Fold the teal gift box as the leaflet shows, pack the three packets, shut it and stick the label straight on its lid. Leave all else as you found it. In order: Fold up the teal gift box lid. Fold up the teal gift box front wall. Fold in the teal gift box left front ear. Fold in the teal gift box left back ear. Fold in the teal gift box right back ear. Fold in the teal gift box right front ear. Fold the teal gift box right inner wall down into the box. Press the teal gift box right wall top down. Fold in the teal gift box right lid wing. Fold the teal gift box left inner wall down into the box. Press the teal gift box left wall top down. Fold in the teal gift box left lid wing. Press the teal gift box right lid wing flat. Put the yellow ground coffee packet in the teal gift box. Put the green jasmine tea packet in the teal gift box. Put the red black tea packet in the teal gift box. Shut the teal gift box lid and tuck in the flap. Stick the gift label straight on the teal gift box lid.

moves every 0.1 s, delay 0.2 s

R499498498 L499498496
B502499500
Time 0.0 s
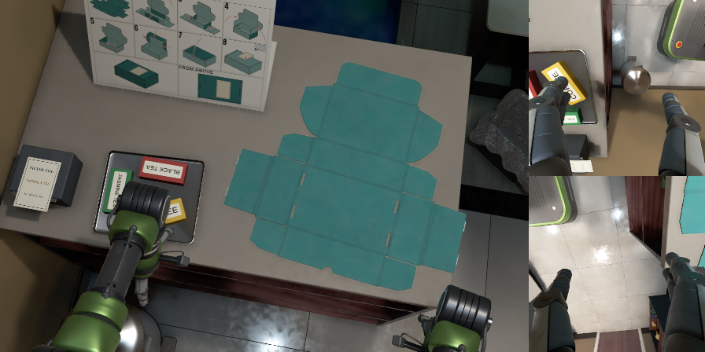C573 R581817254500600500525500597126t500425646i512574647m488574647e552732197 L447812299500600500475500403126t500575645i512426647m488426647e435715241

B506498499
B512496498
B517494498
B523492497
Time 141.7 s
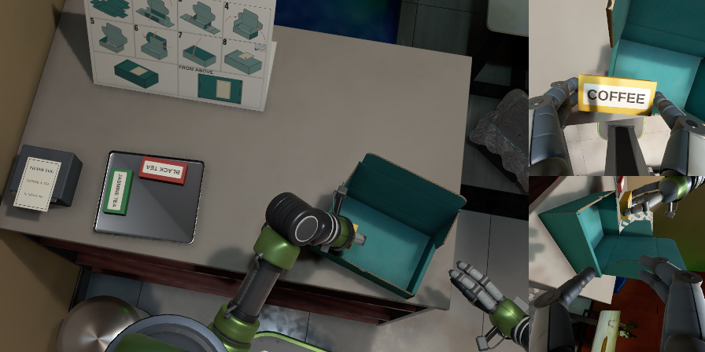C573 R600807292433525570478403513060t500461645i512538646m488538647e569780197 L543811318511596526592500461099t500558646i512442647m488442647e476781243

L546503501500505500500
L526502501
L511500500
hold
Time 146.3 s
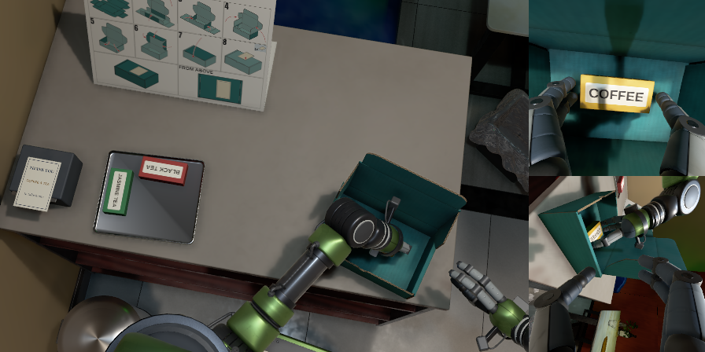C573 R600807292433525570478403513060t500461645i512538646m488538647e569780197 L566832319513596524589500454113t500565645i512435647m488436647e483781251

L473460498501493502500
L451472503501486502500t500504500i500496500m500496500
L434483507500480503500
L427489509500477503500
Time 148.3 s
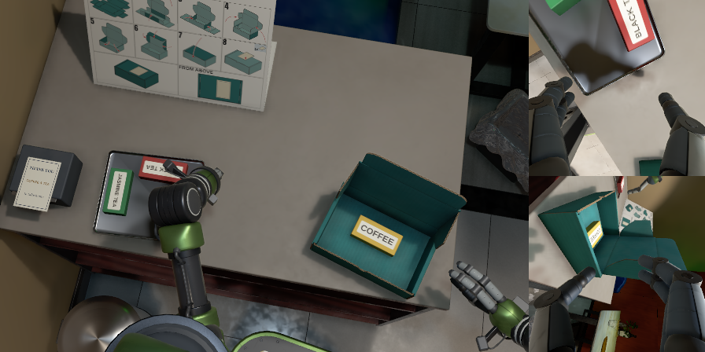C573 R600807292433525570478403513060t500461645i512538646m488538647e569780197 L463819336485599506561504579121t500569645i512431647m488432647e479781236

L424509516502473499500
L426509515502475499500
L438507512502479500500
L454505509501485500500
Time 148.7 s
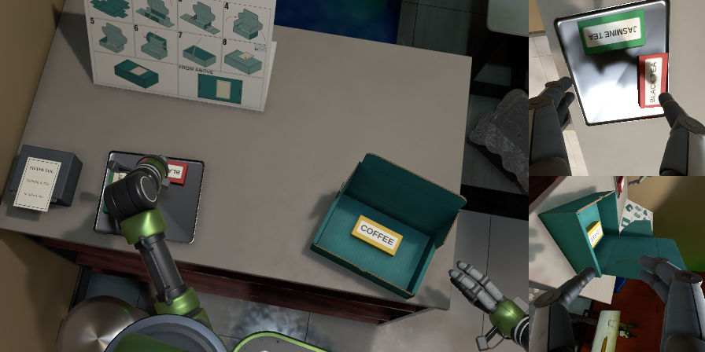C573 R600807292433525570478403513060t500461645i512538646m488538647e569780197 L438822341486599503532502595121t500569645i512431647m488432647e476781246

L473502505
hold
hold
L500499500501499501500
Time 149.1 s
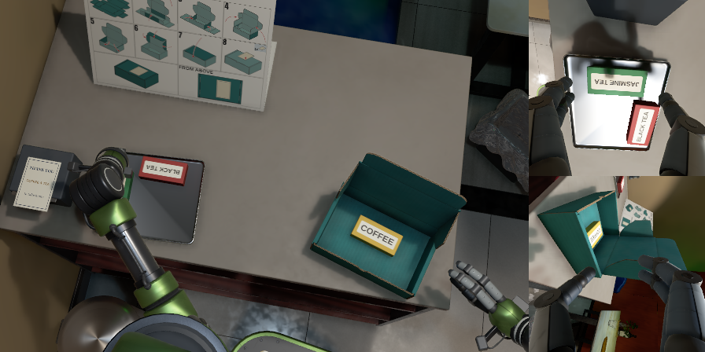C573 R599807292433525570478403513060t500461645i512538646m488538647e569780197 L421825345487599501513501599121t500569645i512431647m488432647e471781254

hold
L500500499
L500500499500500500500
L500503499
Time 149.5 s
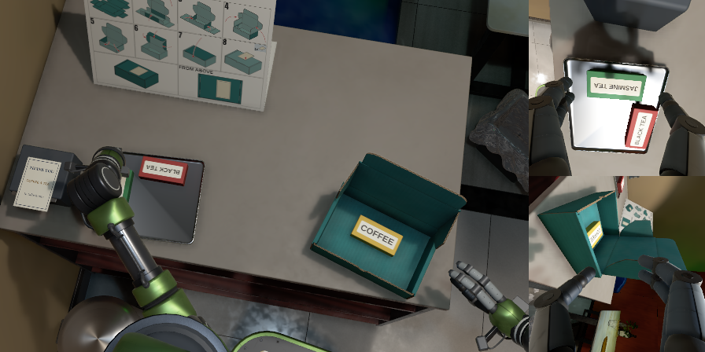C573 R600807292433525570478403513060t500461645i512538646m488538647e569780197 L420825345486599501512500599121t500569645i512431647m488432647e471781254

L502510498
L502516498
L502521498
L501520499
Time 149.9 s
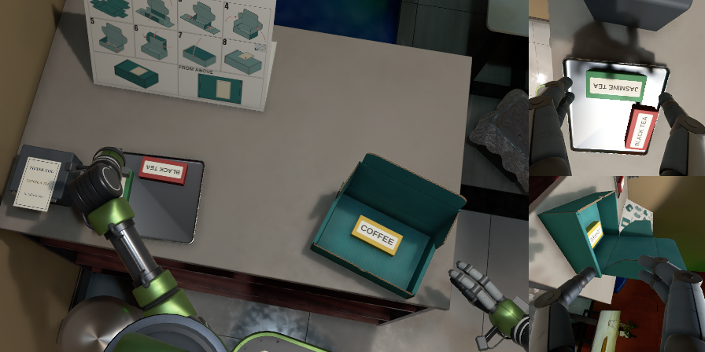C573 R600807292433525570478403513060t500461645i512538646m488538647e569780197 L420826345486599501512501599121t500569645i512431647m488432647e471781254

L500518499
L500513499
L500508498
L500504498
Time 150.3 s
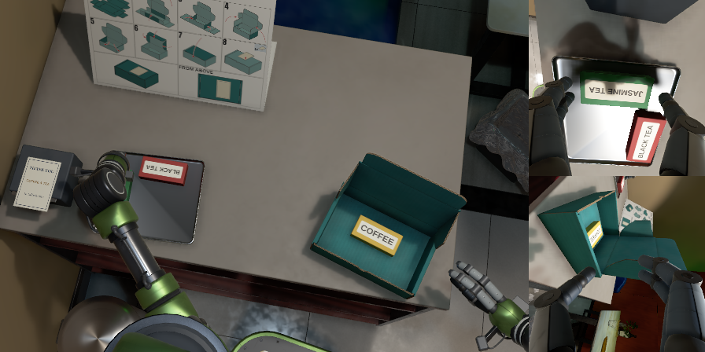C573 R600807292433525570478403513060t500461645i512538646m488538647e569780197 L420833345486599501512501599121t500569645i512431647m488432647e472781254

hold
hold
hold
Lt500491500i500508500m500508500
